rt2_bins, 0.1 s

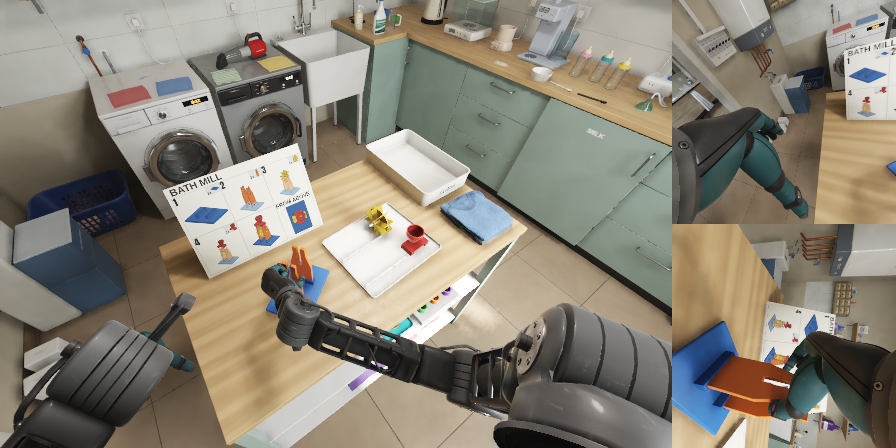R 522 -350 140, 18 -79 -59, 98 20 2, 31, tips 15 14 124, 15 75 126, 6 44 67, -10 42 59. L 527 -46 327, 1 -15 -99, -98 -20 2, 96, tips 15 12 123, 21 -106 124, 4 -106 125, -13 -107 122. Base. Camera 201 -66 822, 34 -56 -76, -85 -53 0

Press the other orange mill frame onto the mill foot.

0 128 129 128 128 128 128 213 128 128 128 128 128 128 128 128 128 128 128 128 128 128 128 128 128 128 0 128 128 128 128 128 128 128 128 128 128 128 128 128 128 128
